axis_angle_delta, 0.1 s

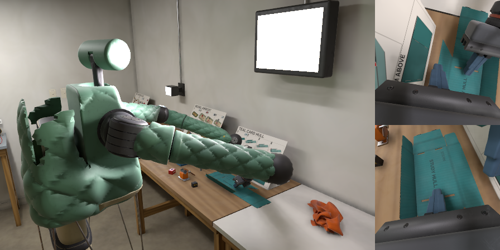R 793 35 17, -1 68 -73, 100 1 1, 0. L 891 52 63, 4 -50 -86, -100 -1 -4, 0. Base. Camera -207 -1162 832, 48 83 -27, 86 -51 -4

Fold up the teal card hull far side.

right position: -0.2 0.0 -0.7; rotation: -0.93 0.34 0.14 0.7
left position: 0.9 -0.9 -3.0; rotation: 0.04 -1.00 0.00 7.1; gripper: 0.0
